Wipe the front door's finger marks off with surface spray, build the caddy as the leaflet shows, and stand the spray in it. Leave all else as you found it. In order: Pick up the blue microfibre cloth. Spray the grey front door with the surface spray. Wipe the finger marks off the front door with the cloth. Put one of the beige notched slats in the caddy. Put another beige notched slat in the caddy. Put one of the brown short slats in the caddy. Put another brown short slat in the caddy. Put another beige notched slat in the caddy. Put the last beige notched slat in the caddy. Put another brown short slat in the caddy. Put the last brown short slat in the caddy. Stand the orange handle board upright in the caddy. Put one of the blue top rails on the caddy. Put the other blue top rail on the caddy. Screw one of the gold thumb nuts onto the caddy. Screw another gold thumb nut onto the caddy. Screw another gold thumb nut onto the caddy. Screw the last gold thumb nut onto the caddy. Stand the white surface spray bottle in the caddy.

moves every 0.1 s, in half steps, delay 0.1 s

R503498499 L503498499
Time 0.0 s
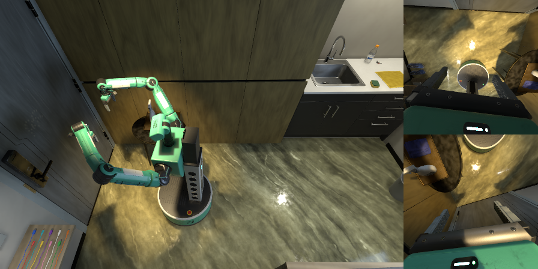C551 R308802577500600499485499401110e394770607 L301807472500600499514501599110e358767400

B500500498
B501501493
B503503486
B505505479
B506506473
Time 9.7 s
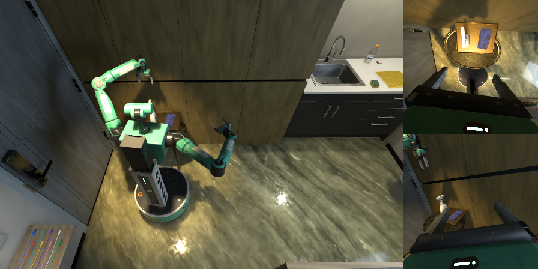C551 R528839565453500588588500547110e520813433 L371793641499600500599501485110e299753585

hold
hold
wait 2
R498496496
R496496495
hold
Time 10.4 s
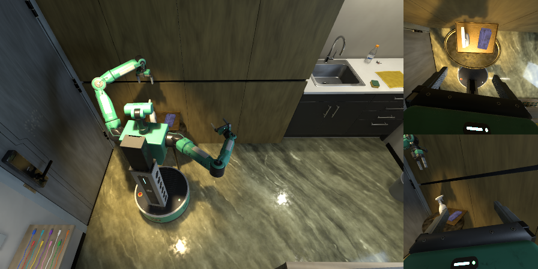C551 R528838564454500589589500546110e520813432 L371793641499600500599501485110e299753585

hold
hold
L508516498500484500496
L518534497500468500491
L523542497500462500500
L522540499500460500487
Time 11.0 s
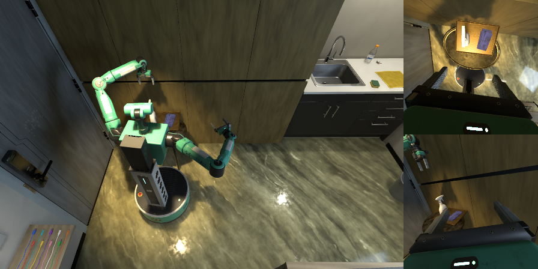C551 R528838564454500589589500546110e520813432 L374797641499600500600501500110e301753586

L520540498500460500500e521494500
L520540498501462498493e522492499
L523540497501460498500
L523542497500460500495
L522542499500462500500
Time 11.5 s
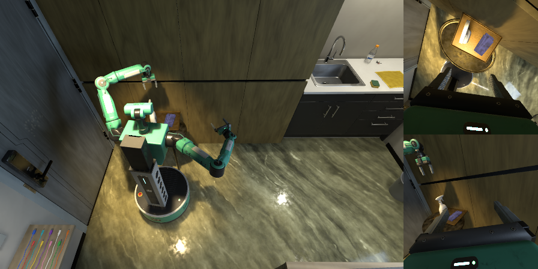C551 R528838564454500589589500546110e520813432 L380809640499600500593501537088e306752586

L521540496500462500496e512514519
L521540496501462498500
L520540498501462498495
L522540499500460500500
L523538497500460500496e524506514
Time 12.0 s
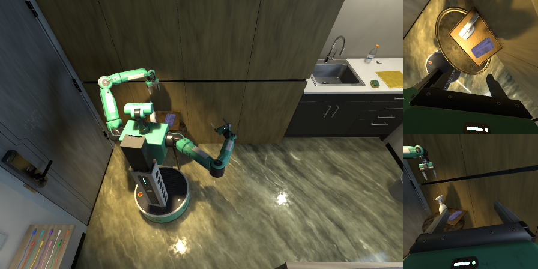C551 R528838564454500589589500546110e520813432 L387820640499600500574500567079e311754589

L523540497501460498500
L522542499501462498495e520512517
L522542499500462500500e523514516
L523540497500462500496e522516518
L523542497500462500500e520520521
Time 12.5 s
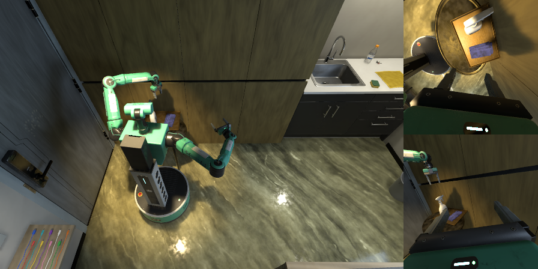C551 R528838564454500589589500546110e520813432 L393831640499600500545500589066e317757593

L522546499501462498496e516528528
L519554504500464500500e522526526
L517562510501468503500e534522522
L517574515501482505500e539538532
L515586518503494511500e539554541
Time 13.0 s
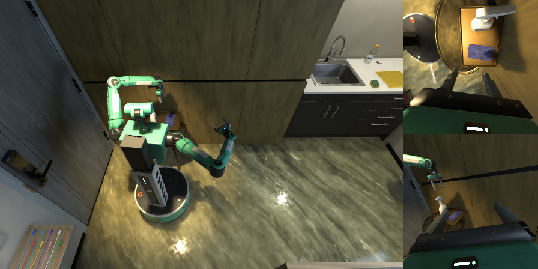C551 R528838564454500589589500546110e520812432 L399846642498600500515500599062e324764600

L512598523502500513500e546562543
L512602528502500513500e543574546
L512608528502500513500e546580543
L512606528503500511500e547584539
L512606528505500512500e547588534
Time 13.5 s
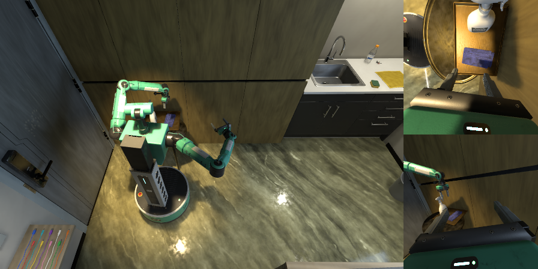C551 R528839564454500589589500546110e520812432 L403874649486599501514501599062e336784612

L512608528504500514500e545602533
L512608528504500514500e548606528
L511602525503500511500e551590516
L507560516503502506500e536552505
L501518505
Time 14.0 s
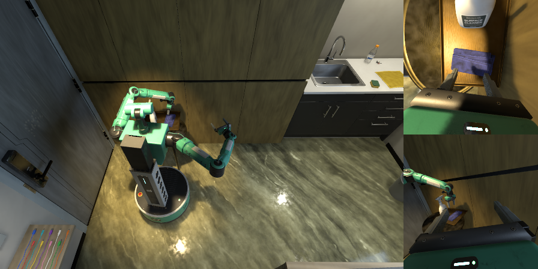C551 R528839565454500589589500546110e520813432 L407902656475597503513500599062e347806617

L496498500500500500500
R497496498 L497496498
hold
L498502499
L492528502500498500500e493536508
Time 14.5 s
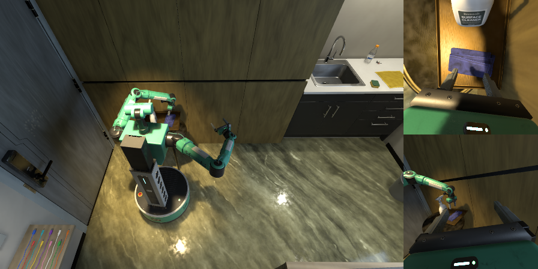C551 R528838564454500589589500546110e520813432 L407902657474597503514500599062e347807617

L484556504500496500500e489554510
L480570507501494498500e497556510
L482570508503494499500e501550505
L484568504502494501500e498558503
Re505496507 L485564503500494500500e492566507
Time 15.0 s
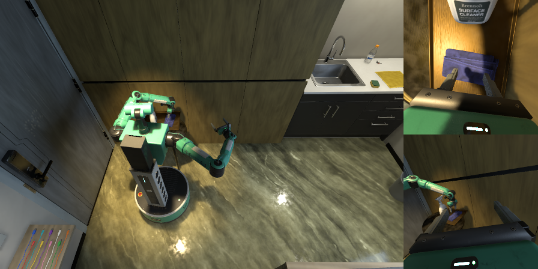C551 R528838564454500589589500546110e520812432 L403918659474597503510500600062e345821620

L489540503e490546501
L494512503
L498498499
hold
hold
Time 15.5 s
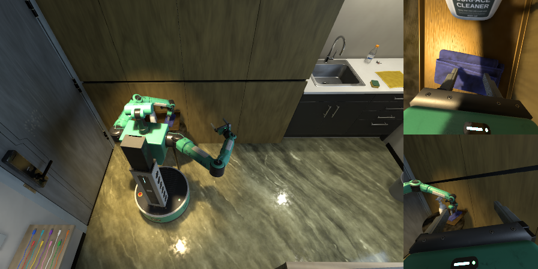C551 R528838564454500589589500546110e520812432 L401925659474596502507500600062e344827620

hold
hold
L497496498
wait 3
L498500499
L498504499
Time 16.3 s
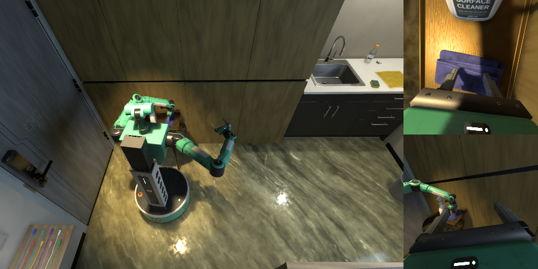C551 R528838564454500589589500546110e520812432 L401925659474597502507500600062e344826620

L498508499
L498510499
L499510497
L499510497
L498510499
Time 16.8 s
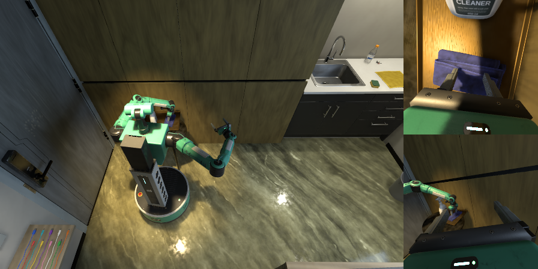C551 R528838564454500589589500546110e520812432 L401928659474597502507500600062e344828620

L498510499
L498508499
L498508499
L498510499
L499510497
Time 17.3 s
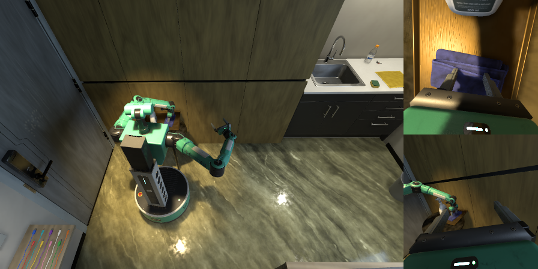C551 R528838564454500589589500546110e520812432 L401931659474597502507500600062e345831620

L499510497
L498498499
hold
hold
hold
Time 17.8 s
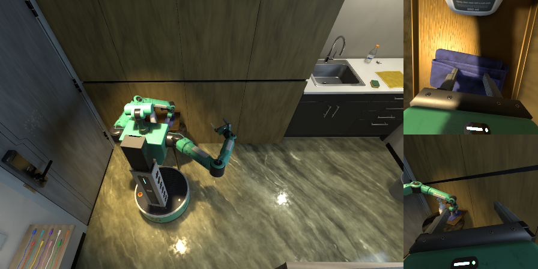C551 R528838564454500589589500546110e520812432 L401931659474596502507500600062e345831620

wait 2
L499500497500500500490
L499500497500500500490
L498500496500500500490
L497500498501500498490
L498500499501500498490
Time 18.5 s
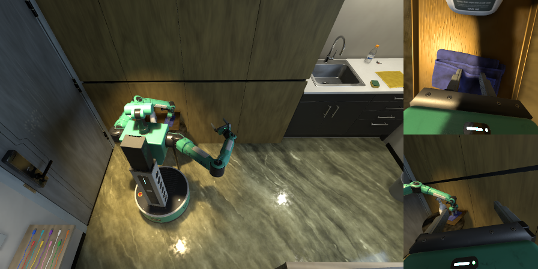C551 R528838564454500589589500546110e520812432 L401931659474596502507500600042e345831620

L498500499500500500490
L498500499500500500490
L498500499500500500490
L498500499498500499490
L498500499498500499490
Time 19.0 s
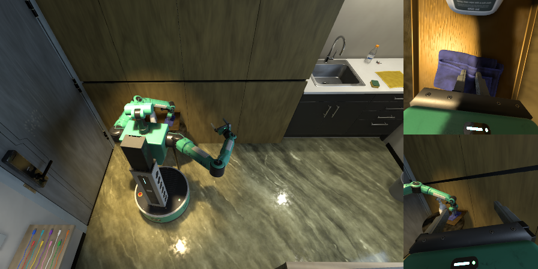C551 R528838564454500589589500546110e520812432 L401931659474597502507499600016e345831620

L497500498500500500492
L498500496500500500492
L499488497500500500493
L498456499500500500493
L498424499500500500493
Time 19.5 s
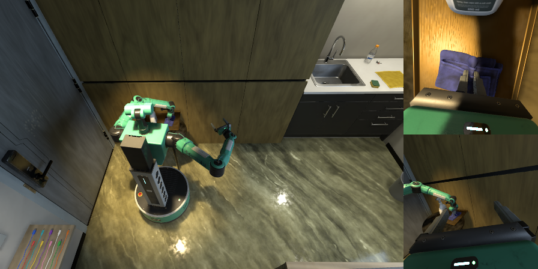C551 R528838564454500589589500546110e520812432 L401929659474597502508500600013e344828620

L498406499
L497406498
L498406496
L498406492
L500404484
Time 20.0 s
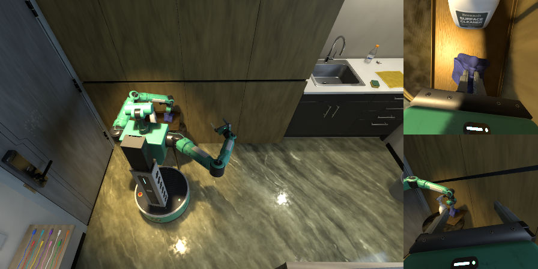C551 R528838564454500589589500546110e520812432 L401905659474597502508500600013e338812620

L498402476e487436490
L499398467e485430486
L499398458
L499396453
L498396455
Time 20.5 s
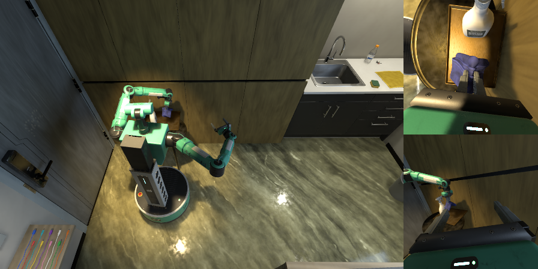C551 R528838564454500589589500546110e520812432 L402879651474597502508500600013e333795616

L500396456
L497400454
L486412457e482446476
L475422460500502500500
L460438461498506499500
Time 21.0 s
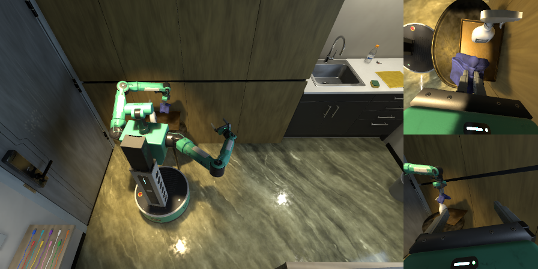C551 R528838564454500589589500546110e520812432 L400854639475597502508500600013e326780610

L444454465497512498500
L428474469496520495500
L413488470496524495500
L402500473496526495500e394504480
L395508473496526495500e388512474
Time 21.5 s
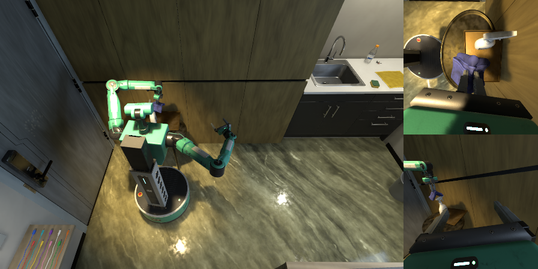C551 R528838564454500589589500546110e520812432 L383846631478598504524501597013e303777605

L392512474496526495500e386520468
L392512474496526495500e385526463
L392510474497526494500e385532456
L392510474497526494500e387538448
L392512474496526495500e391544441
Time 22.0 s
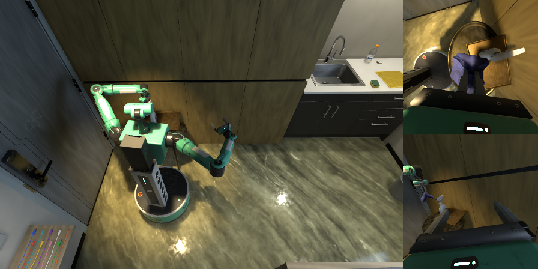C551 R528838564454500589589500546110e520812432 L355849624485599505546502589013e271784594

L392512474496528495500e398548433
L392510474496528495500e400554425
L392510474496526495500e406560420
L392512474496526495500e413566415
L392512474496526495500e422568408
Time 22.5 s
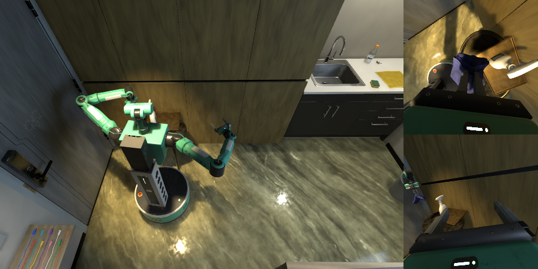C551 R528838564454500589589500546110e520812432 L326852617492600504565503576013e245799573

L392510474496528495500e431570404
L393510472496528495500
L393510472498526496500
L392510474498526496500
L392510474496528495500
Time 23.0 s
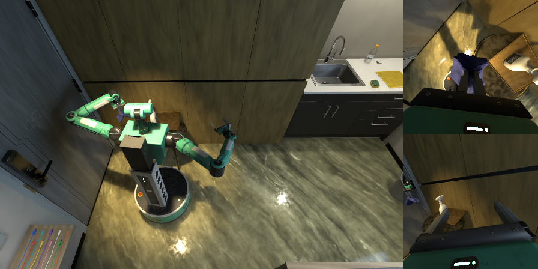C551 R528838564454500589589500546110e520812432 L298856610498600502581501558012e230820547

L405508477496524495500
L445504487498514499500
hold
hold
hold
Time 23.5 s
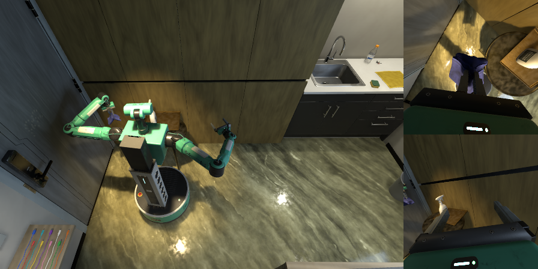C551 R528838564454500589589500546110e520812432 L282858607500600500588500547012e227828537

hold
hold
hold
hold
hold
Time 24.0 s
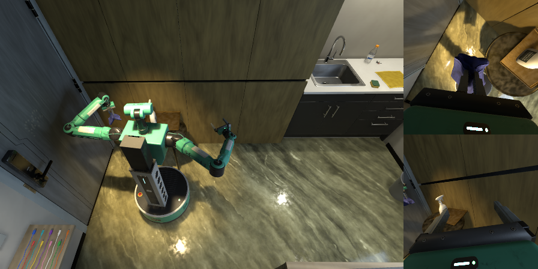C551 R528838564454500589589500546110e520812433 L282858607500600500588500547012e227828537

hold
hold
hold
hold
hold
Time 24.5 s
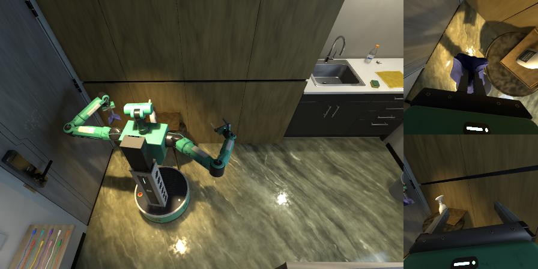C551 R528838564454500589589500546110e520812433 L282858607500600500588500547012e227828537

hold
B500500505
B500500514
L499500497501502498500 B500500523
B500500532
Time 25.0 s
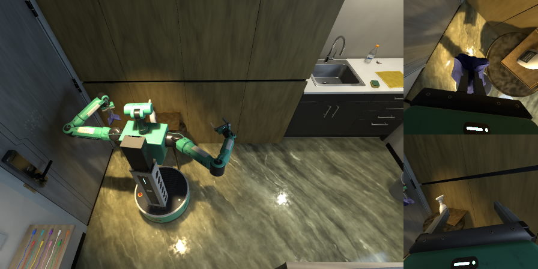C551 R527838567452500588588500548110e521812435 L280857605500600500588500548012e227828534

B500501541
L499498497500502500500 B501501549
L498498499 B501501555
B500500562
B500501568
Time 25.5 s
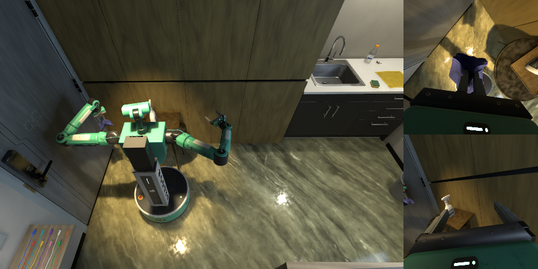C551 R511838592437500578578500563110e530812465 L262858584500600500578500562012e222828500

L500498496500498500500 B500501573
B501501578
B501501581
B501501583
B500501583
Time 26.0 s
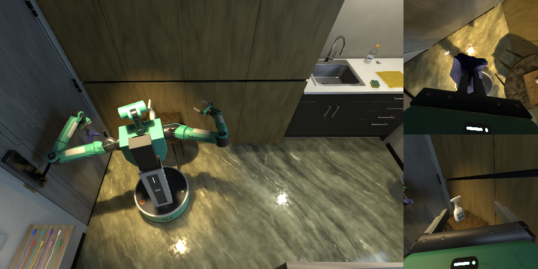C551 R478838623418500557557500582110e532812508 L241858546500600500558500582012e226828453

L501498498 B500501582
B500501582
B501501578
B501501577
B500500572
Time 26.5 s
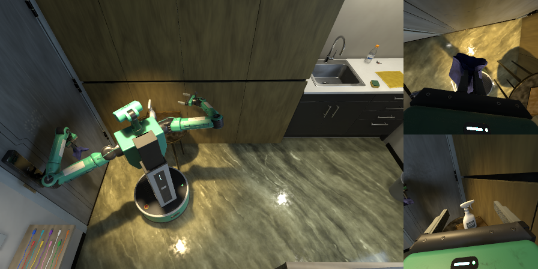C551 R435838645405500530530500595110e521812551 L232857501500600500531500595012e245828409

B500500566
B500501560
B501501553
B500501546
B500500537
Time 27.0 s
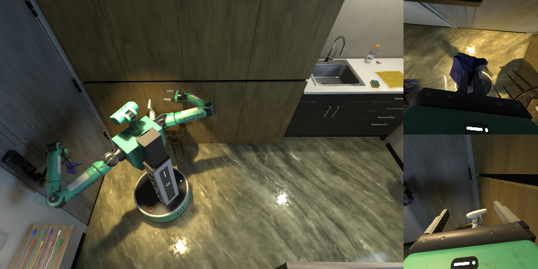C551 R400838653400500508508500600110e506812579 L234858467500600500508500600012e266828381

B500500528
B501500519
B500500510
hold
hold
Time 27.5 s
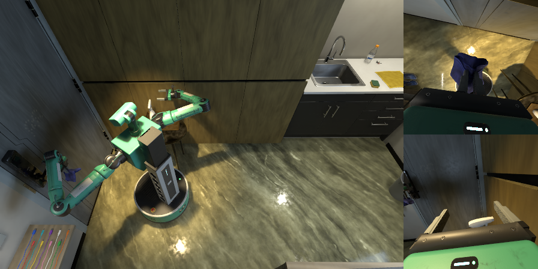C551 R387838654400500500500500600110e501812586 L236858455500600500501500600012e273828374

hold
L501500498500498500500
hold
hold
hold
